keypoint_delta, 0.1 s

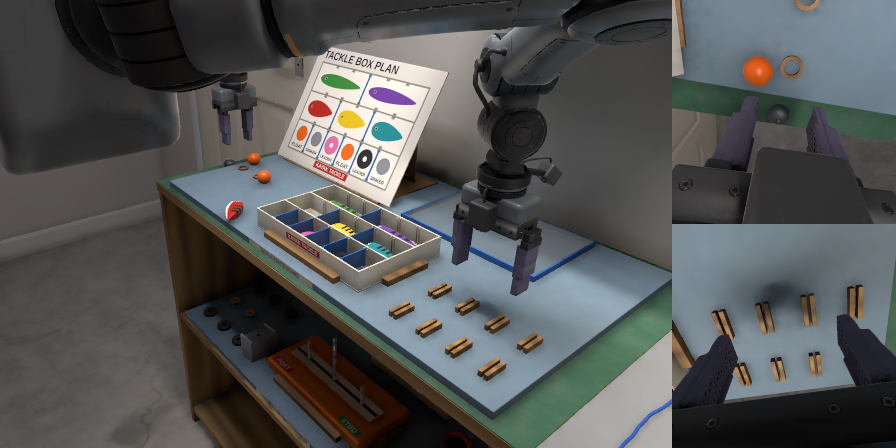R 222 413 683, 0 100 0, 63 0 -78, 93. L -238 420 1309, 0 100 0, -78 0 -63, 48. Base. Camera 510, 0 45 89, 100 -1 0

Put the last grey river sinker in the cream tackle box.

R500500500 L473509529499500501499500501 B500500500
